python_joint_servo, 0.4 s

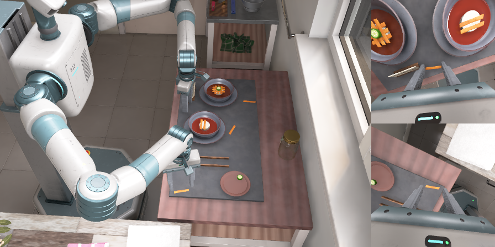R joints 95 50 -107 116 -94 76 -44, 538 -267 68, 0 -1 -100, -94 -33 0, 64. L joints 86 42 -103 121 79 -78 72, 497 181 28, 0 0 -100, -16 -99 0, 54. Torso joints 595. Base. Camera 677 -1031 1255, -10 66 -74, 99 14 -1
right.servo_j([1.658, 0.876, -1.876, 2.021, -1.634, 1.334, -0.767])
right.gripper.move(0.064)
left.servo_j([1.507, 0.727, -1.805, 2.114, 1.381, -1.360, 1.258])
left.gripper.move(0.054)
torso.move(0.595)
base.move(0.000, 0.000, 0.000)

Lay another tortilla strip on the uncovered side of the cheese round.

right.servo_j([1.663, 0.877, -1.877, 2.021, -1.630, 1.335, -0.768])
left.servo_j([1.599, 0.620, -1.743, 2.003, 1.524, -1.419, 1.317])
left.gripper.move(0.053)
torso.move(0.593)
